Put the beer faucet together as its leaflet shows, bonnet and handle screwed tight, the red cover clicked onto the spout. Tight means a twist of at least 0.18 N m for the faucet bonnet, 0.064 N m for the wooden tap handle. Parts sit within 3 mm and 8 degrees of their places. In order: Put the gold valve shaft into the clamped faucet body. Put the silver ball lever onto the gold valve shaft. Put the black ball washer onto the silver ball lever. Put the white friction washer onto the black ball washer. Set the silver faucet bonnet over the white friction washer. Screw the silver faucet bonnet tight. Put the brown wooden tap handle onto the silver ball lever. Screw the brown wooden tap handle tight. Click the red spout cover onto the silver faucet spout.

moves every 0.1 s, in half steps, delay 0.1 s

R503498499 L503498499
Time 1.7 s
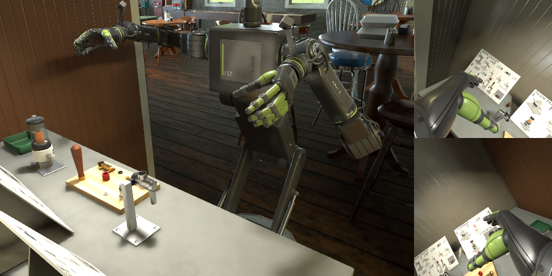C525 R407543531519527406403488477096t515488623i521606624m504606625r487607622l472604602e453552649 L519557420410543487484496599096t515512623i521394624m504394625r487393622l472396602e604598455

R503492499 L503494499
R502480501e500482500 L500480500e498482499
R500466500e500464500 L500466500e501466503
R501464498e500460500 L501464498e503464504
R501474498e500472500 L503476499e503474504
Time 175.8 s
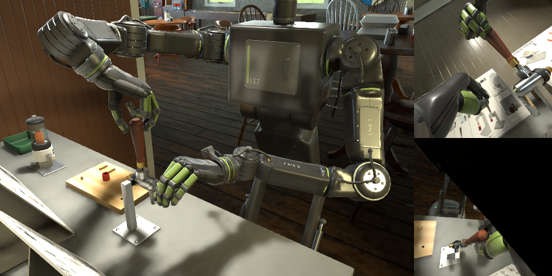C525 R460567413501600500594499533027t515526625i524568625m507568626r490540566l479539560e448530473 L474597389432550447540586531000t515459624i521449625m504450625r488449622l472447609e593608418

Rt500505500i500501500
Rt500505500
Rt500502499i500496499m500498499
Rt500505498i499493499m500495499r500500499l500501498
Rt501510496i499492498m500493498r500500497l501500497
Rt501511496l501500497
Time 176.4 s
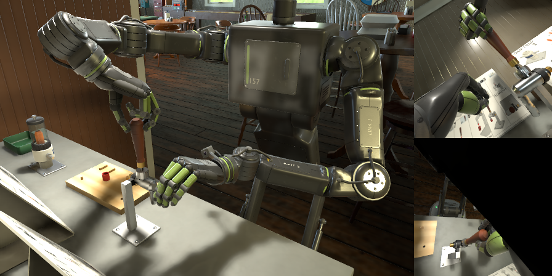C525 R459567413500600500594500533022t515531624i524567626m507568625r490540565l479539559e449530473 L474597389432550447540586531000t515459624i521449625m504450625r488449622l472447609e593608418

Rt501511497i499493498r500500497l501500497
R501496503500522500500r500500497
R502498504499550502500r500500497l500500498
R501498506499578502500r500500497l500500498e446500572
R503498507499600502500
R504498505500610500500r500501497l500501498e449486602
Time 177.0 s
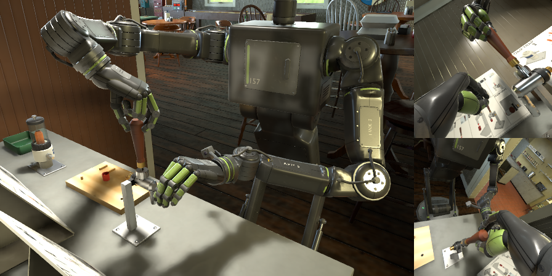C525 R460567414499600500600501499021t515531624i524567625m507568625r490540560l479539554e441530483 L473597389432550447540586531000t515459624i521449625m504450625r488449622l472447609e593608418

R506498506498612499500
R507498504497606501500
R508498502497598501500t502511497r499501499l500501499e491460565
R509498501498592499500e506440548
R509498501498586499500
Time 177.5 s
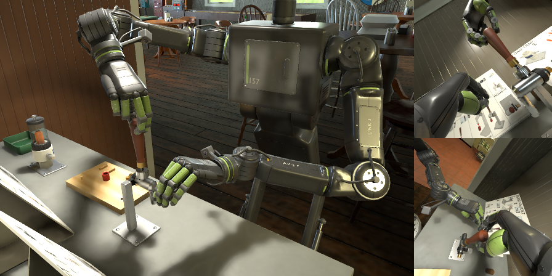C525 R460567415499600500554501416021t514531624i524567625m507568625r490541557l479540552e432523507 L473597389432550447540586530000t515459624i521449625m504450625r488449622l472447609e593608418

R509496501499582502500r500501499l500501499
R510496499499582502500
R510498499499584502500
R510496499500584500500e524472461
R509496496500594500500e529478441
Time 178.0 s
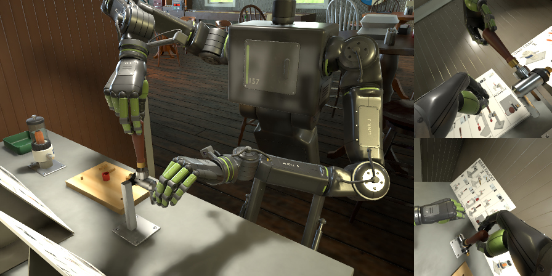C525 R461567415500600500479500402021t514531624i524566625m507568625r490542556l478542551e438508509 L473597389432550447540586530000t515459624i521449625m504450625r488449622l472447609e593608418

R509496496499606502500e548466422
R509496494501610503500e564462410
R507496493501612503500t504511497r500501500e571472407
R506496494501610503500e570488409
R504496493499612502500e568502413
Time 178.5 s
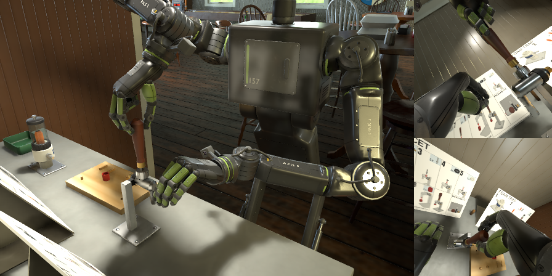C525 R462568414501600500407501463021t514531624i524566625m507568625r490543556l478542551e451501490 L473597389432550447540586531000t515459624i521449625m504450625r488449622l472447609e593608418

R502496492499612502500e562516418
R501496494502612501500e560524424
R500496496502612501500
R499496494499610502500e542544439
R499496497500594500500e538536453
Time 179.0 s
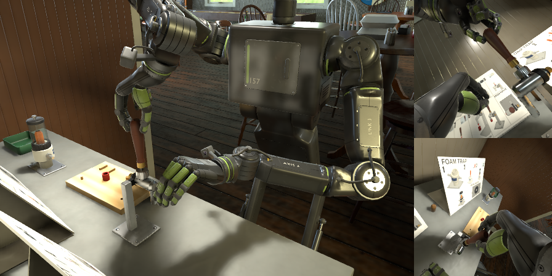C525 R461568413500600500422500562021t514532624i524566625m507569625r490543556l478542551e466505469 L473597389432550447540586531000t515459624i521449625m504450625r488449622l472447609e593608418

R502498501500574500500t503509498m499491498e542518462
R503496499500544500500
hold
hold
R504496500499500502500t500507498m500491497
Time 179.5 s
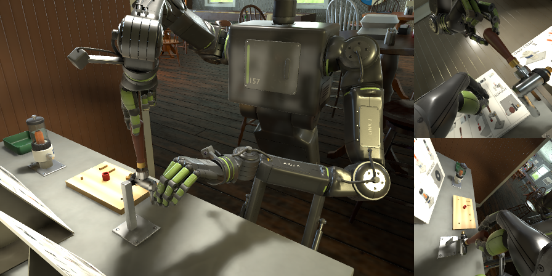C525 R460568412500600500467500594020t517533624i524566625m506570626r490543556l478542551e473510462 L474597389432550447540586531000t515459624i521449625m504450625r488449622l472447609e593608418

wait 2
Rt499506498i499495499m500493497
Rt500502499i500498499m500497499
Rt500499500i500501500m500501500
Rt500497500i500503500m500503500
Rt500495500i500505500m500504500
Rt499490500i499506500m500505500r500500503l500499501
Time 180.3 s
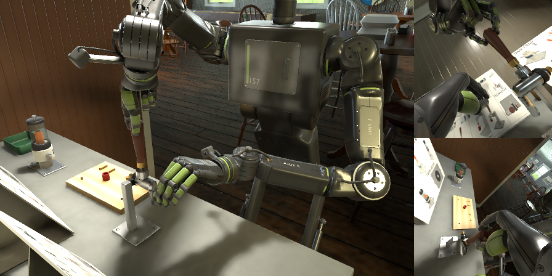C525 R460567412500600500467500594024t517531624i524569625m506572626r490543556l478542551e473510462 L473597389432550447540586531000t515459624i521449625m504450625r488449622l472447609e593608418

R502498501i499506500r500499504l501498505
Rt499494500i499502500m501500499r500498507l500498504
R501498503500498500500i500499500m501496499r500499504l501498504
R502498504500476500500r500500503l500499504
R504498505500446500500i500498500m500498500r500500502
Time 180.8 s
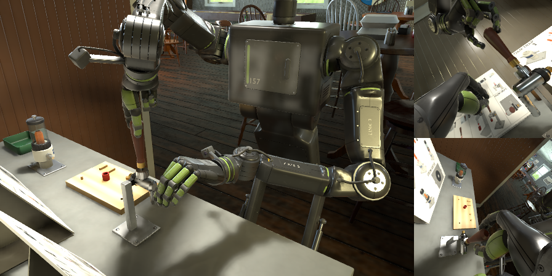C525 R460567412500600500466500594039t516521624i523575625m506575625r490541562l478539555e473510462 L474597389432550447540586531000t515459624i521449625m504450625r488449622l472447609e593608418

R504498505500418500500t499500500m500498500l500500503
R504496505500400500500r500499501
R506496506500392500500r500499501e455466557
R506498506500392500500r500499501e441482562
R504498505500390500500r500499501e438486570
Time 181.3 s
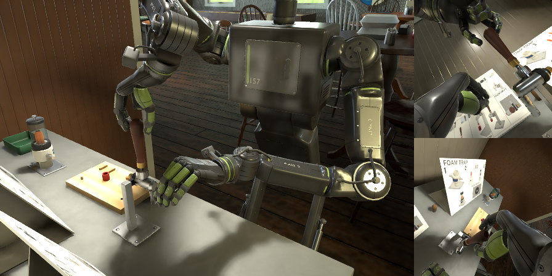C525 R461567412500600500415500552037t515521624i523573625m507573625r490541565l478539559e467500473 L474597389432550447540586531000t515459624i521449625m504450625r488449622l472447609e593608418

R503498507500390500500m499499500r500500501
R503498507500390500500
R503498507501390498500e431518585
R500498507501390498500m501500500
R499500509500392500500e436544581
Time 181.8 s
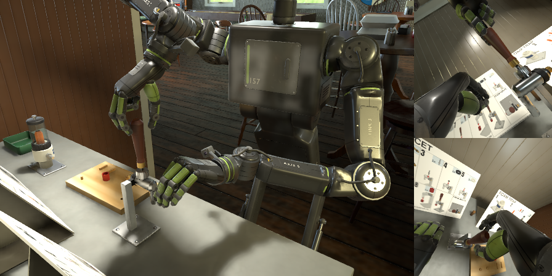C525 R462567413500600500418500443036t515521624i523573625m506572625r490540566l478539560e449499494 L474597389432550447540586531000t515459624i521449625m504450625r488449622l472447609e593608418

R499500506500400500500e447548566
R498500503501410498500
R496500502501418498500
R496500502501422498500
R499500502501422498500
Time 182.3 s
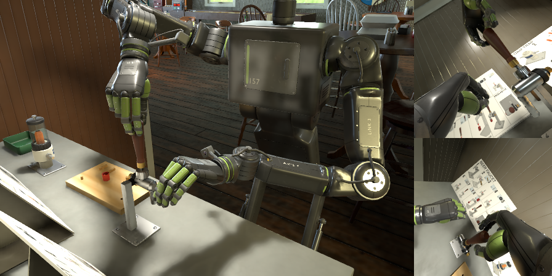C525 R462567415499600500495500400036t515521624i523573625m507572625r490540566l478539560e436512510 L473597389432550447540586531000t515459624i521449625m504450625r488449622l472447609e593608418

R499500502501418498500
R499500502501414498500
R498498499500410500500
R498498499500402500500
R498498499500394500500e527526414
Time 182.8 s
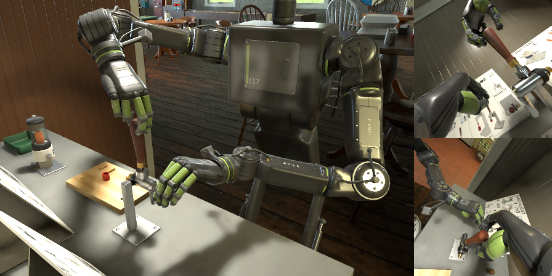C525 R460567415500600500567501426036t515521624i523573625m507572625r490540566l478539560e433526504 L473597389432551447540586531000t515459624i521449625m504450625r488449622l472447609e593608418

R499500497500390500500
R502498497500392500500e559504388
R503498499500404500500
R503496499502424501500t500504500i500496500m500495500
R502498501503458502500
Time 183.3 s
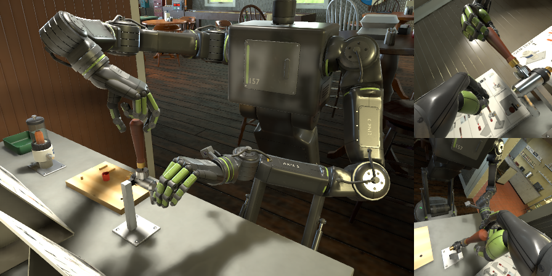C525 R459567414501600499600499507036t515521624i523573625m507572625r490540566l478539560e444530479 L473597389432551447540586531000t515459624i521449625m504450625r488449622l472447609e593608418

R502498504501484503500t500504500i500495500m500495500
Rt500503500i500495500m499500500
Rt500503500i500501500
R499498502t500503500
Rt500503501
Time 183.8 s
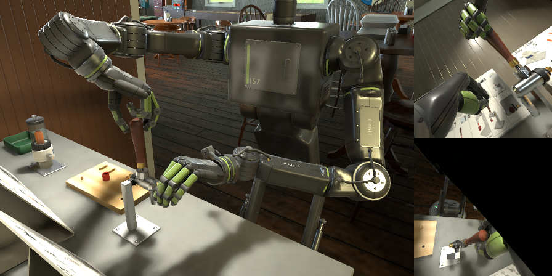C525 R460567414501600500594499534027t515526624i524568626m506569625r490540566l478539560e448530473 L474597389432550447540586531000t515459624i521449625m504450625r488449622l472447609e593608418

Rt500503500
Rt500504500
Rt500505500
hold
Rt500502499i500498500m500497499
Rt501506497i500495499m500495498r500500497l501501498
Rt501507497
R502498504500504500500t501508498i499495499m500495499r500500497l501501497
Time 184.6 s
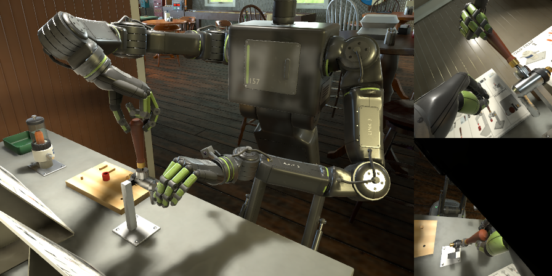C525 R459567413500600500594500533023t515531624i524569625m506569625r490540565l479539559e448530473 L473597389432550447540586531000t515459624i521449625m504450625r488449622l472447609e593608418

R502498504500526500500r500500497
R502498504499554502500r500500497l500500498e462498547
R501498506499580502500i500497499r500500497l500500498
R503498507500600500500i500496499r500500497l500500498e443494596
R506498506500610500500t501509497m500495498l500501498
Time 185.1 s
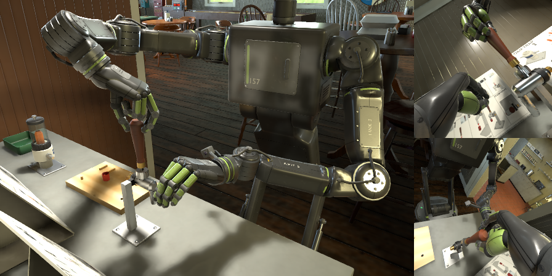C525 R459567414499600500600501497022t515531624i524568625m506568625r490540560l479540555e441530484 L474597389432550447540586531000t515459624i521449625m504450625r488449622l472447609e593608418

R507498504500612500500t501511497i499495499r500501497l500501498e464480597
R510498504497604501500m500494498l500501498e477470582
R511498502497596501500l500501498e492460563
R509498501497590501500r499501499e506444544
R509498501498586499500m500495499e515440526
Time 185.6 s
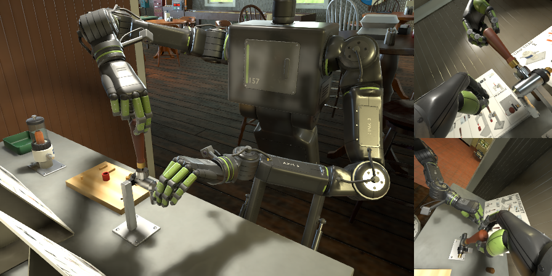C525 R460567415500600500552501415021t514531624i524568625m506568625r490541557l478541552e432523507 L473597389432550447540586530000t515459624i521449625m504450625r488449622l472447609e593608418

R510498499500582500500
R508498498499580502500r500501499
R508498498499580502500
R509498496501584503500t504512497e523474458
R509496496501596503500e533478436
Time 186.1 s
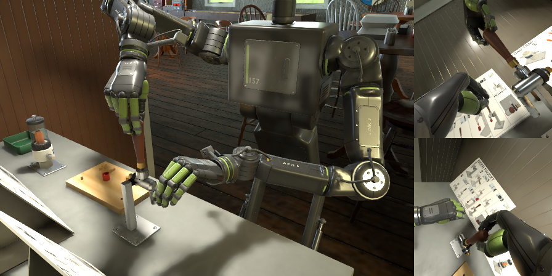C525 R461568415501600500485500401021t514531624i524568625m506568625r490542556l478542551e438508509 L473597389432550447540586530000t515459624i521449625m504450625r488449622l472447609e593608418

R509496494499606502500e551466421
R507496493499610502500e564464410
R505496491501612503500e570474405
R504496490501612503500e572488406
R502496492501612503500e568504413
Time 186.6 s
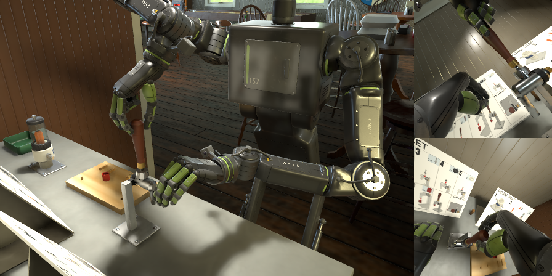C525 R462568414501600499411501455021t514532624i524568625m506568625r490543556l478542551e451501489 L473597389432550447540586530000t515459624i521449625m504450625r488449622l472447609e593608418

R500496493502612501500e562520418
R499498494502612501500t503511497m500493497r500501500e559526423
R498498496502612501500
R498496496500608500500e541544441
R498498499500592500500e540534454
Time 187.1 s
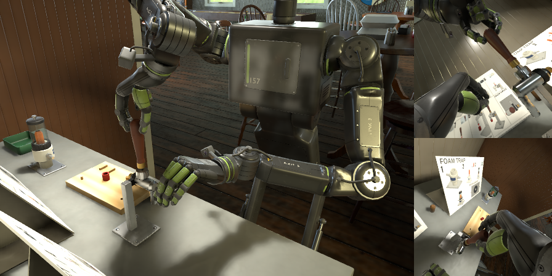C525 R461568412500600500417500555021t515532624i524567625m505569625r490543556l478542551e466505469 L474597389432550447540586531000t515459624i521449625m504450625r488449622l472447609e593608418

R500496500502570501500e543518465
R501496498499540502500
R503496499499514502500
hold
hold
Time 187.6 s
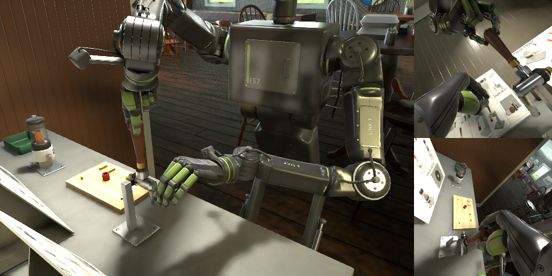C525 R460568412500600500467500594021t516534624i524568625m505570625r490543556l478542551e472510462 L474597389432550447540586531000t515459624i521449625m504450625r488449622l472447609e593608418

Rt501506498i499496499m501493498
Rt500502500i500499500m500498500
Rt500499500i500501500m500501500
Rt500497500i500503500m500503500
Rt500495500i500505500m500505500
Rt500490500i500506500m500505499r500498504l501498502
Rt500491500i500503500r500499503l501497503
Ri500498500m501499500r500498506l500498506
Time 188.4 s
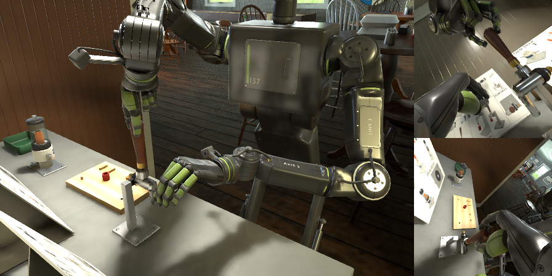C525 R460568412500600500467500594033t516527624i524574625m505576626r490543557l478541552e473510462 L474597389432550447540586531000t515459624i521449625m504450625r488449622l472447609e593608418

R501498503500496500500i500497500m501496500r500500504
R502498504500472500500r500500504l500500503
R503498502500442500500r500500502l501500502
R504496505500414500500m500498500r500500502
R506496506500394500500l500500502
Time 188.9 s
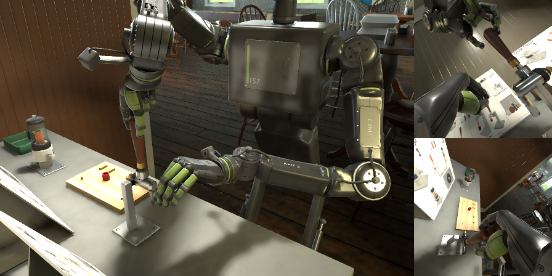C525 R461568412500600500447500585037t516521624i524573625m506574625r490541564l479539558e472506464 L474597389432550447540586531000t515459624i521449625m504450625r488449622l472447609e593608418

R506498506500386500500r500499501l500500501e451468561
R506498506500384500500r500499501e438482567
R503498507500386500500r500499501e435488575
R503496507500386500500
R505498508501386498500e429510585
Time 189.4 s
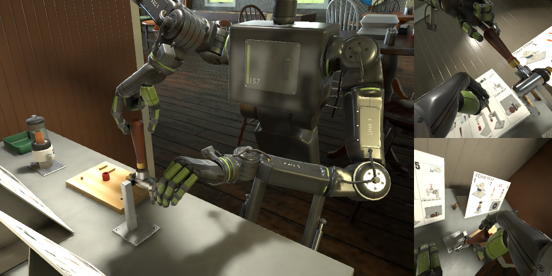C525 R462568413500600500400500495036t515521624i524573625m506573625r490540565l479539559e459498482 L474597389432550447540586531000t515459624i521449625m504450625r488449622l472447609e593608418

R502498508501388498500e429524588
R500500507500392500500
R499500506500398500500e442548572
R497500505501406498500
R498500503501414498500
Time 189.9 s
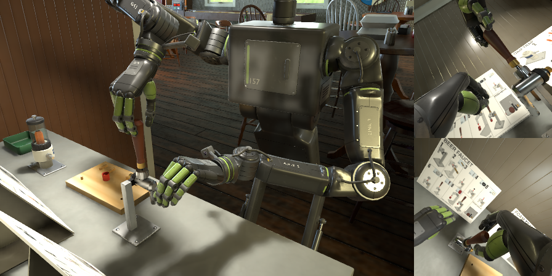C525 R462567414499600500454500411036t515521624i524573625m506573625r490540566l479539559e441505504 L473597389432550447540586531000t515459624i521449625m504450625r488449622l472447609e593608418

R498500503501420498500
R499500502501422498500
R497500501499422497500
R497500501501420498500
R497500501500412500500
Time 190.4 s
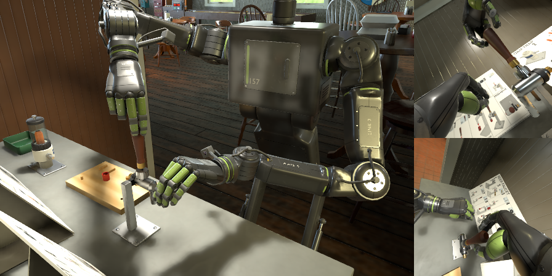C525 R461567415500600500529500404036t515521624i524573625m506573625r490540566l479539559e433519510 L473597389432550447540586531000t515459624i521449625m504450625r488449622l472447609e593608418

R500498500500406500500
R498498499500400500500e517530426
R498498499500390500500
R499498497500384500500e552512389
R502500497500384500500
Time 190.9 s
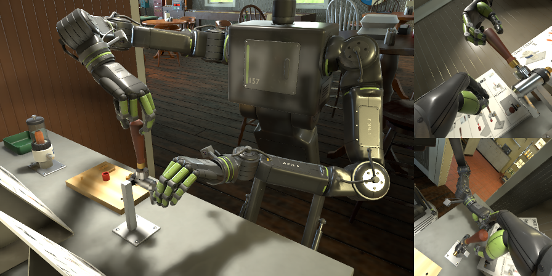C525 R459567414500600500593500463036t515521624i524573625m506572625r490540566l479539559e436530493 L473597389432550447540586531000t515459624i521449625m504450625r488449622l472447609e593608418

R504498498500402500500
R504498500502434501500
R502496501501458503500e543484456
R501498503501466503500e541470464
R501496503501472503500t500504500i500495500m500495500e538466472
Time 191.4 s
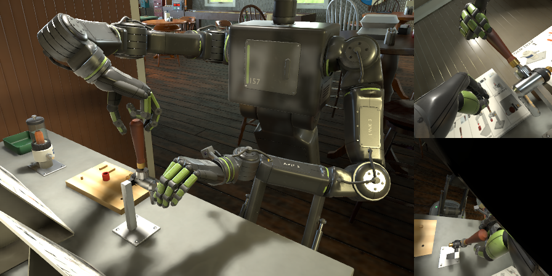C525 R460568413502600500592499539036t515521624i524573625m506572625r490540566l479539559e450530472 L474597389432550447540586531000t515459624i521449625m504450625r488449622l472447609e593608418

hold
Rt499504500i500495500m500495500
Rt499503500i499500500m500501500
R499500502499500502500t500503500
Rt500504501
